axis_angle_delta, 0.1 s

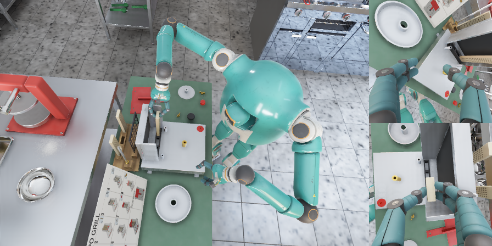R 427 -266 285, 37 24 -90, 72 -69 11, 9, tips 0 -13 144, 12 14 146, -12 13 146. L 429 88 223, 34 -54 -77, -8 -83 55, 50, tips 0 34 146, 12 -33 147, -12 -33 147. Base. Camera 690 204 1174, -33 -35 -88, -78 62 5

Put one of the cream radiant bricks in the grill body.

right position: -0.1 -0.1 -0.3; rotation: -0.81 -0.59 0.00 2.7; gripper: 0.0; thumb: 0.0 2.7 -1.6; index: 0.0 -2.4 -1.2; middle: 0.0 -2.4 -1.2
left position: 0.0 0.0 0.0; gripper: 5.0; thumb: 0.0 0.0 0.0; index: 0.0 -0.1 0.0; middle: 0.0 -0.1 0.0
base: 0.0 0.0 0.0
